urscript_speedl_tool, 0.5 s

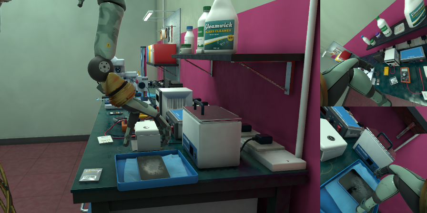R -36 205 612, 0 100 1, 98 0 21, 81, tips 13 -8 104, 18 87 105, 4 87 105. L -220 -158 916, 0 100 0, -59 0 -81, 81, tips 13 10 103, 18 -89 104, 3 -89 105. Camera 1045, 0 19 98, 100 1 0

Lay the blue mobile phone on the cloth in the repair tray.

speedl(in_tool([0.005, -0.048, -0.064, 0.00, 0.00, 0.00]), a=5) # right
rq_move(0) # right
set_thumb([0.000, 0.000, 0.000]) # right
set_index([0.000, 0.000, 0.000]) # right
set_middle([0.000, 0.000, 0.000]) # right
speedl(in_tool([0.000, 0.000, 0.000, 0.00, 0.00, 0.00]), a=5) # left
rq_move(0) # left
set_thumb([0.000, 0.000, 0.000]) # left
set_index([0.000, 0.000, 0.000]) # left
set_middle([0.000, 0.000, 0.000]) # left
